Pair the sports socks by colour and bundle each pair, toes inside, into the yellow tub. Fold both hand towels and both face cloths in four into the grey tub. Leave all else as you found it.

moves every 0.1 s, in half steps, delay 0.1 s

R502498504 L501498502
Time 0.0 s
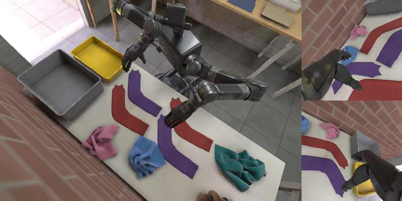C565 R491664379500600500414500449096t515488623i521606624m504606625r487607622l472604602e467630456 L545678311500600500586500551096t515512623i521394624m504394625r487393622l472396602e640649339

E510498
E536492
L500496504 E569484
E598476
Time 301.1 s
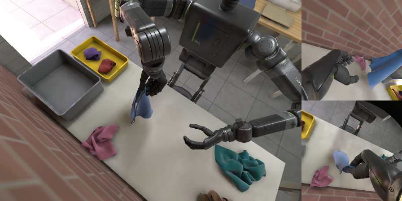C565 R501618317458585469568552551000t515545622i517558626m504552623r488549622l473552610e486584386 L556661286420536547551500586050t515486625i522421625m504421626r487420622l473418609e680629307

hold
hold
hold
hold
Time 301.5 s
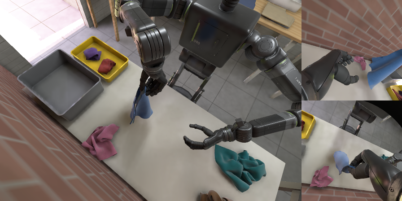C565 R501618317458585469568552551000t515545622i517558626m504552623r488549622l473552610e486584386 L556661286420536547551500586050t515486625i522421625m504421626r487420622l473418609e680629307

hold
hold
hold
hold
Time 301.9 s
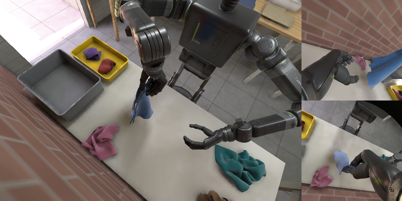C565 R501618317458585469568552551000t515545622i517558626m504552623r488549622l473552610e486584386 L556661286420536547551500586050t515486625i522421625m504421626r487420622l473418609e680629307

hold
hold
hold
hold
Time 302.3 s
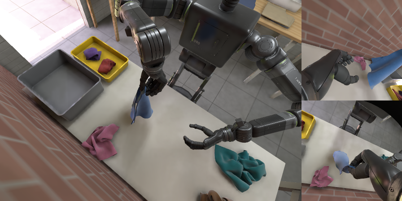C565 R501618317458585469568552551000t515545622i517558626m504552623r488549622l473552610e486584386 L556661286420536547551500586050t515486625i522421625m504421626r487420622l473418609e680629307

hold
hold
hold
hold
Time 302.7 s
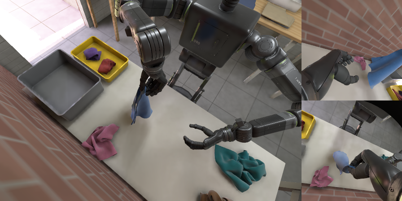C565 R501618317458585469568552551000t515545622i517558626m504552623r488549622l473552610e486584386 L556661286420536547551500586050t515486625i522421625m504421626r487420622l473418609e680629307

hold
hold
hold
hold
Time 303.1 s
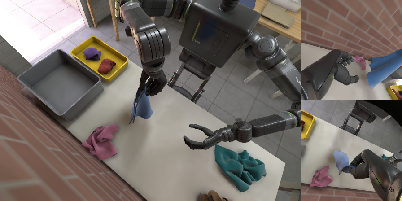C565 R501618317458585469568552551000t515545622i517558626m504552623r488549622l473552610e486584386 L556661286420536547551500586050t515486625i522421626m504421626r487420622l473418609e680629307

hold
hold
hold
hold
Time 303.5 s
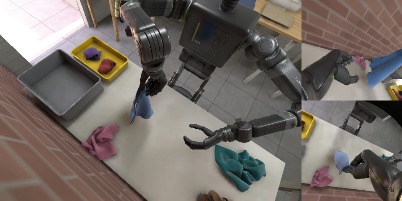C565 R501618317458585469568552551000t515545622i517558626m504552623r488549622l473552610e486584386 L556661286420536547551500586050t515486625i522421625m504421626r487420622l473418609e680629307

hold
hold
hold
hold
hold
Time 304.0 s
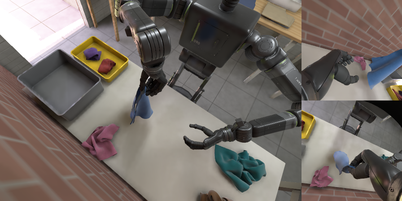C565 R501618317458585469568552551000t515545622i517558626m504552623r488549622l473552610e486584386 L556661286420536547551500586050t515486625i522421626m504421626r487420622l473418609e680629307

hold
hold
hold
hold
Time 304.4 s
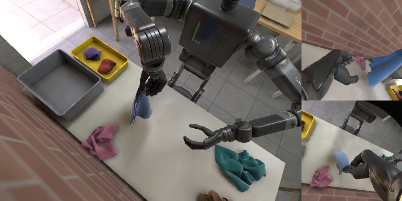C565 R501618317458585469568552551000t515545622i517558626m504552623r488549622l473552610e486584386 L556661286420536547551500586050t515486625i522421625m504421626r487420622l473418609e680629307

hold
hold
hold
hold
hold
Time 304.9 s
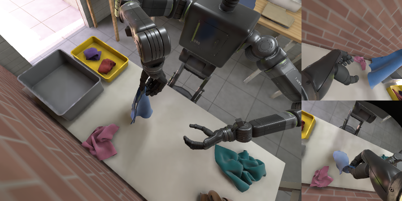C565 R501618317458585469568552551000t515545622i517558626m504552623r488549622l473552610e486584386 L556661286420536547551500586050t515486625i522421625m504421626r487420622l473418609e680629307

hold
hold
hold
hold
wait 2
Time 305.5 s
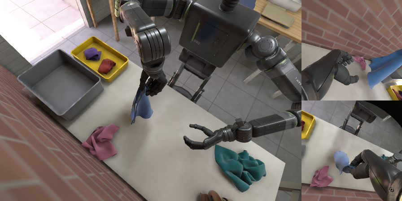C565 R501618317458585469568552551000t515545622i517558626m504552623r488549622l473552610e486584386 L556661286420536547551500586050t515486625i522421625m504421626r487420622l473418609e680629307

R501498502500516500500
R500498500500532500500
R502496499500540500500
R502496499498540501500e509490495
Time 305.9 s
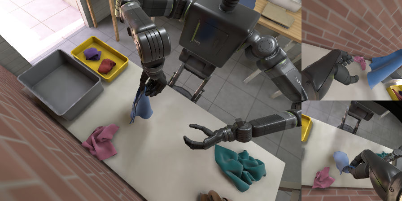C565 R501619317455585474573552544000t515545622i517558626m504552623r488549622l473552610e486584386 L556661286420536547551500586050t515486625i522421625m504421626r487420622l473418609e680629307

R502496499498540501500
R502496499500538500500
R502494499499538498500
R500496497500538500500
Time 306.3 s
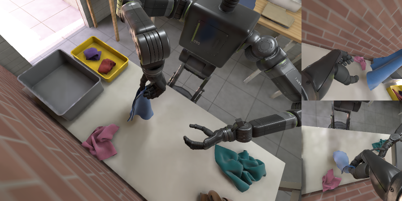C565 R501618316449585488583552521000t516545622i517558626m504553624r488549622l473552610e488583385 L556661286420536547551500586050t515486625i522421626m504421626r487420622l473418609e680629307

R500496497500540500500
R500496497500540500500e509490495
R500496497498538501500
R499496498498538501500
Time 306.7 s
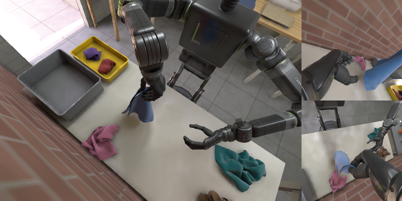C565 R501618316448585503585552497000t516545622i517558626m504553624r488549622l473552610e489582384 L556661286420536547551500586050t515486625i522421625m504421626r487420622l473418609e680629307

R499496498500538500500
R499496498499540498500
R499496498498540501500
R497496500498540501500
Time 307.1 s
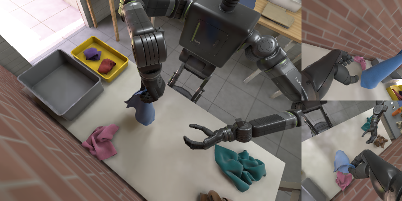C565 R502617315451585517581552473000t516545622i516558626m504553624r488549622l473552610e490581383 L556661286420536547551500586050t515486625i522421626m504421626r487420622l473418609e680629307

R499496498500538500500
R499496498500538500500e509492498
R499496498500538500500
R499496498498538501500
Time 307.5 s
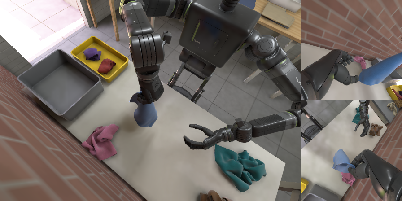C565 R501617315457585530570553451000t516545622i516558626m504553624r488549622l473552610e491580383 L556661286420536547551500586050t515486625i522421626m504421626r487420622l473418609e680629307

R499496498499538498500
R496496498499540498500
R496496498500540500500
R497496500500540500500m500492497e506490501
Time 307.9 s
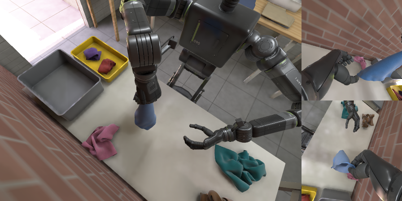C565 R502617314468585541554552434000t516545622i516558626m504553624r488549622l473552610e492580383 L556661286420536547551500586050t515486625i522421625m504421626r487420622l473418609e680629307

R498496501498538501500
R497496500498538501500
R497496500500538500500l500499500
R497496500500540500500
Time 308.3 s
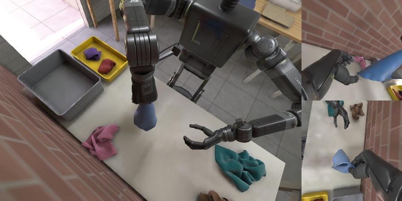C565 R502616313480585548533552421000t516545622i516558626m503552624r488549622l473552610e492578383 L556661286420536547551500586050t515486625i522421626m504421626r487420622l473418609e680629307

R496496501500540500500
R496496501500538500500
R496496501500538500500
R497496502498540501500e502488503
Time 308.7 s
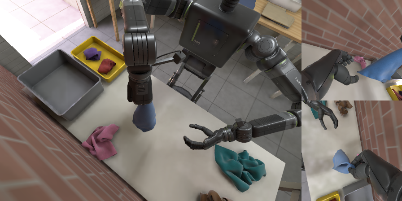C565 R501616313495585552509552415000t516545622i516558626m503552624r488549622l473551610e493578384 L556661286420536547551500586050t515486625i522421625m504421626r487420622l473418609e680629307

R497496502498540501500
R497496502500538500500
R497496502500538500500
R497496502500536500500
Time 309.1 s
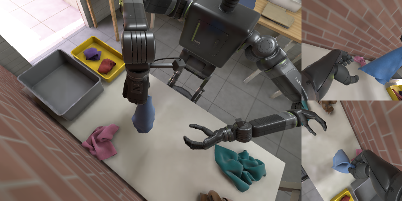C565 R502616313509585551485552416000t516545622i516558626m503552624r488549622l473551610e493576385 L556661286420536547551500586050t515486625i522421626m504421626r487420622l473418609e680629307

R497496502500524500500
hold
hold
hold
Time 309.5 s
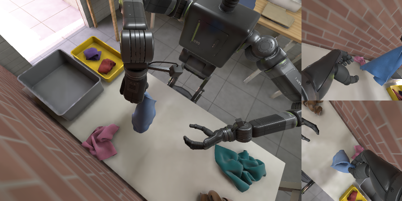C565 R501615312518585549470553420000t516545622i516558626m503552624r488549622l473551610e493576385 L556661286420536547551500586050t515486625i522421625m504421626r487420622l473418609e680629307

hold
hold
R500498503500516500500
R498496501500532500500
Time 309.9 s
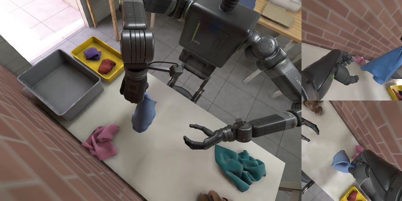C565 R501615312518585549470553420000t516545622i516558626m503552624r488549622l473551610e493576385 L556661286420536547551500586050t515486625i522421625m504421626r487420622l473418609e680629307

R497496502498540501500e502488506
R495496504498540501500
R497496505500540500500
R498496504500540500500
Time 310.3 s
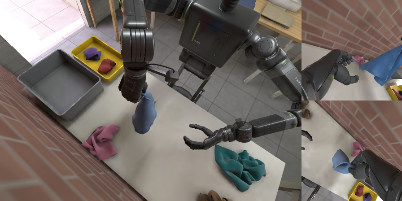C565 R501615312530585543451552430000t516545622i516558626m503552624r488549622l473551610e493574386 L556661286420536547551500586050t515486625i522421625m504421626r487420622l473418609e680629307

R497496502500538500500
R497496502500538500500
R498496504500540500500e505488506
R499494506500540500500
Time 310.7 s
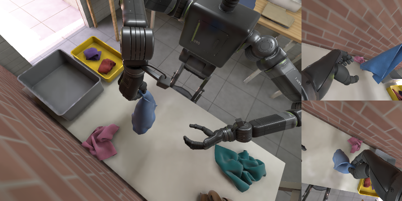C565 R501615311541585533434552447000t516545622i516558626m503552625r488549622l473551610e492573387 L556661286420536547551500586050t515486625i522421625m504421626r487420622l473418609e680629307

R499494506500538500500
R498496504500538500500
R498496504500540500500
R498496504500540500500
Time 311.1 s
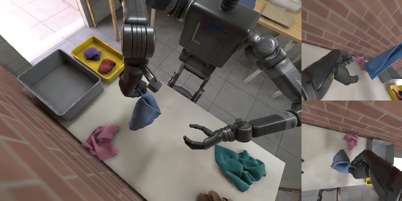C565 R502614311548585520421552467000t516545622i516558626m503552625r488549622l473551610e493571388 L556661286420536547551500586050t515486625i522421625m504421626r487420622l473418609e680629307

R500496503498538501500e507488505
R501496504498538501500
R501496504500540500500
R499496506500540500500
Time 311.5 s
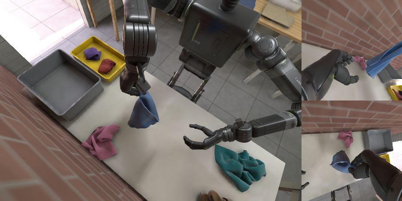C565 R502614310552585505415552491000t516545622i516558626m503552625r488549622l473551610e494569390 L556661286420536547551500586050t515486625i522421625m504421626r487420622l473418609e680629307

R498496504500538500500
R501496504500536500500
R501498504500524500500
hold
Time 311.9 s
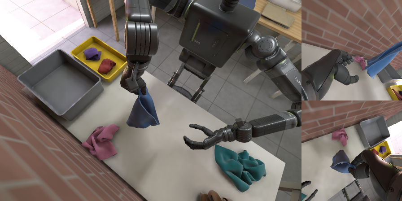C565 R502614310551585491416552515000t516545622i516558626m503552625r488549622l473551610e494568390 L556661286420536547551500586050t515486625i522421625m504421626r487420622l473418609e680629307

hold
hold
hold
hold
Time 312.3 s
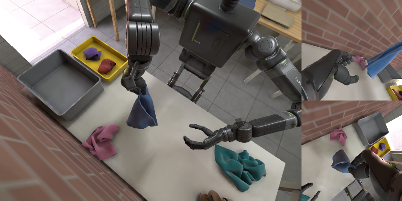C565 R502614310551585489417552518000t516545622i516558626m503552625r488549622l473551610e494568390 L556661286420536547551500586050t515486625i522421625m504421626r487420622l473418609e680629307

hold
hold
hold
hold
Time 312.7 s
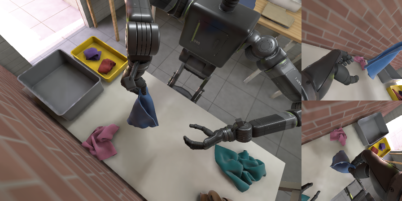C565 R502614310551585489417552518000t516545622i516558626m503552625r488549622l473551610e494568390 L556661286420536547551500586050t515486625i522421625m504421626r487420622l473418609e680629307

hold
hold
hold
hold
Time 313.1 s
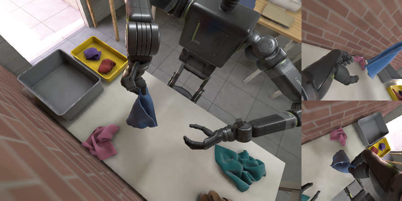C565 R502614310551585489417552518000t516545622i516558626m503552625r488549622l473551610e494568390 L556661286420536547551500586050t515486625i522421625m504421626r487420622l473418609e680629307

hold
hold
hold
hold
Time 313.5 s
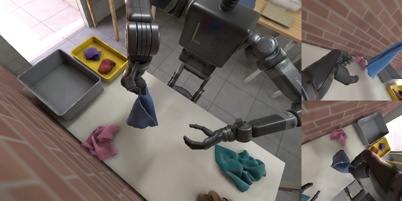C565 R502614310551585489416552518000t516545622i516558626m503552625r488549622l473551610e494568390 L556661286420536547551500586050t515486625i522421625m504421626r487420622l473418609e680629307

hold
hold
hold
hold
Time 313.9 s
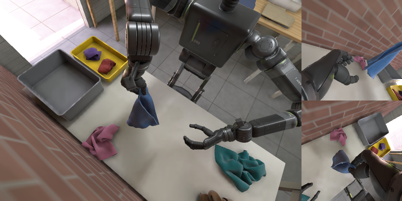C565 R502614310551585489416552518000t516545622i516558626m503552625r488549622l473551610e494568390 L556661286420536547551500586050t515486625i522421625m504421626r487420622l473418609e680629307

hold
hold
hold
hold
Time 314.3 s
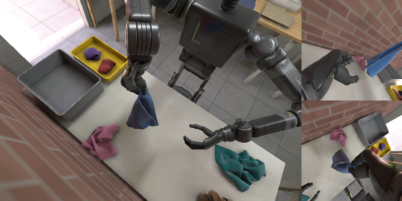C565 R502614310551585489416552518000t516545622i516558626m503552625r488549622l473551610e494568390 L556661286420536547551500586050t515486625i522421626m504421626r487420622l473418609e680629307

hold
hold
hold
hold
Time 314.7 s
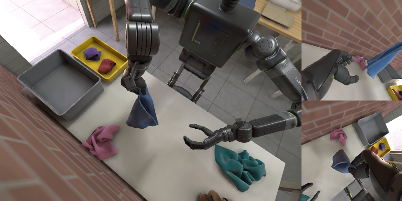C565 R502614310551585489416552518000t516545622i516558626m503552625r488549622l473551610e494568390 L556661286420536547551500586050t515486625i522421625m504421626r487420622l473418609e680629307

hold
hold
hold
hold
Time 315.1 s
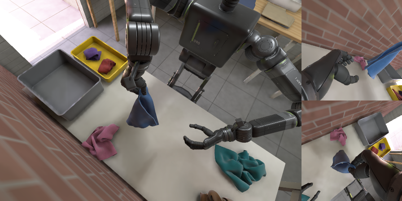C565 R502614310551585489416552518000t516545622i516558626m503552625r488549622l473551610e494568390 L556661286420536547551500586050t515486625i522421626m504421626r487420622l473418609e680629307

hold
hold
hold
hold
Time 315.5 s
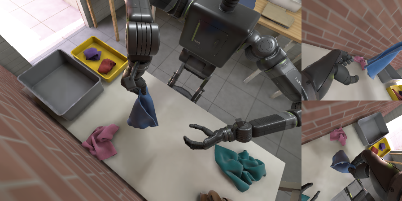C565 R502614310551585489416552518000t516545622i516558626m503552625r488549622l473551610e494568390 L556661286420536547551500586050t515486625i522421625m504421626r487420622l473418609e680629307

hold
hold
hold
hold
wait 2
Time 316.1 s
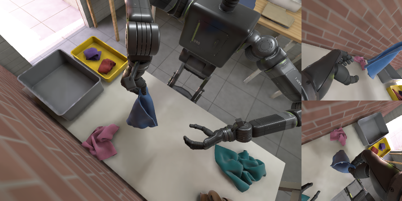C565 R502614310551585489416552518000t516545622i516558626m503552625r488549622l473551609e494568390 L556661286420536547551500586050t515486625i522421626m504421626r487420622l473418609e680629307

hold
hold
L471492495504506505500t500498500i499502500m500502500r500502500l500502500
L440486488506512508500t500496500i499503500m500504500r500503500
L428484486507514509500t501495499i500502500m500502499r500504500l500504500
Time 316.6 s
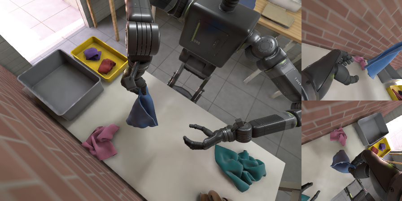C565 R502614310551585489416552518000t516545622i516558626m503552625r488549622l473551610e494568390 L554661285420535549552500585049t515485625i521421625m504421626r487421622l473418609e678631306

L430484486505514509500t501488498i500505499m500503499r500504500l500505500e433544479
L436486489506512508500t500499500i500501500m500501500l500503500
L441486493506510508500t500493499i500505500m500503500r500504500l500504500
L448490498505508506500t499502500i500501500m500502500r500502500l500501500
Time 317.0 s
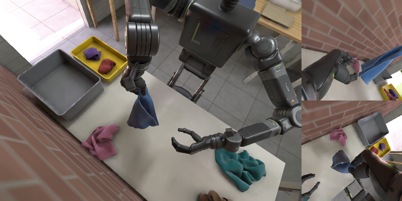C565 R501614310551585489416552518000t516545622i516558626m503552625r488549622l473551609e494568390 L540658282424527559561500579036t516476624i521426625m504425625r487425622l473423609e664641301

L454492503504508505500t500498500i500502500r500504500l499504500
L459492509t501488498i500506499m500504499
L464496513501502502500t500499501i500504500m500505500r500503500l500503500
L471498518t500496500i500503500m500502500
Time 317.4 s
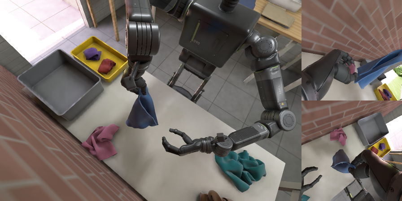C565 R502614310551585489416552518000t516545622i516558626m503552625r488549622l473551609e494568390 L530656282426522564565500576030t515474624i521429625m504427625r487429622l472427609e654646299

L475498520t499505501r500501500l500502500
L477498523498500501500t500501500m500500501
L479500522t500502500i500501500m500502500r500501500
L480504520t500498500m500501500
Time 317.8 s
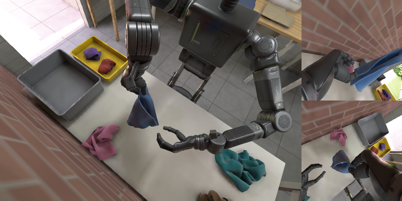C565 R502614310551585489416552518000t516545622i516558626m503552625r488549622l473551609e494568390 L524656285426522564566500575027t515473624i521432625m504430625r487431622l472429609e649647298

L480504520t500493498i500503499m500501499r500501500l500501500
L483506521t500499500i501500500m500501500r500501500
L486506518t500495499i500503500m500503500
L493504513t501491498i500505499m500504499
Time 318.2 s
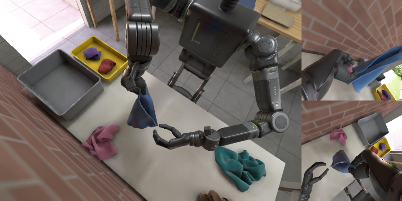C565 R502614310551585489416552518000t516545622i516558626m503552625r488549622l473551609e494568390 L520658288426522564566500575021t515469623i521434625m504431625r487432621l472430609e647647298

Lt500504501i500500501m500501500
L500498503
hold
Li500499500
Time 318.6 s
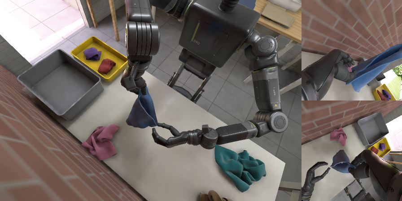C565 R502614310551585489416552518000t516545622i516558626m503552625r488549622l473551609e494568390 L519659290426522564566500575021t515470624i521435626m504434625r487433621l472430609e646647298

hold
hold
hold
hold
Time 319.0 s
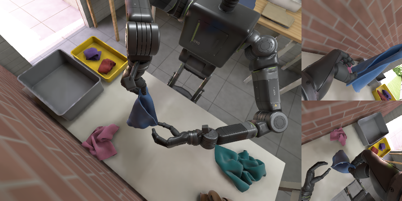C565 R502614310551585489416552518000t516545622i516558626m503552625r488549622l473551610e494568390 L519659290426522564566500575025t515473624i521434626m504433625r487433621l472430609e646647298

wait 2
L502498509
L504498515e505490496
L504498518
L501498514
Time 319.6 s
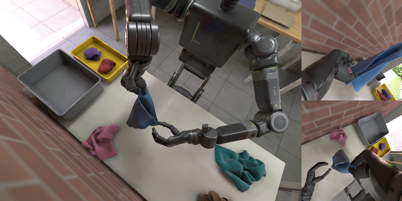C565 R502614310551585489417552518000t516545622i516558626m503552625r488549622l473551610e494568390 L519659291426522564566500575025t515473624i521434626m504433625r487433621l472430609e647647298

L497500512
L493500511
L490500510
L490500510
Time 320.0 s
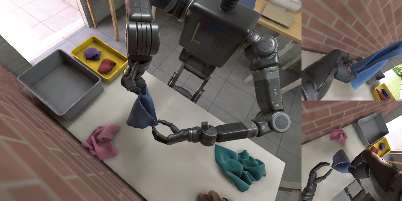C565 R502614310551585489416552518000t516545622i516558626m503552625r488549622l473551610e494568390 L519659293426522564566500575025t515473624i521434626m504433625r487433621l472430609e647646297

L490500510
L489500511
L487500513
L488500514
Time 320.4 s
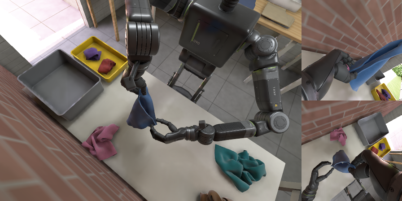C565 R502614310551585489417552518000t516545622i516558626m503552625r488549622l473551609e494568390 L517660295426522564566500575025t515473624i521434626m504433625r487433621l472430609e645645297

L487502515
L487500513
L492500509
hold
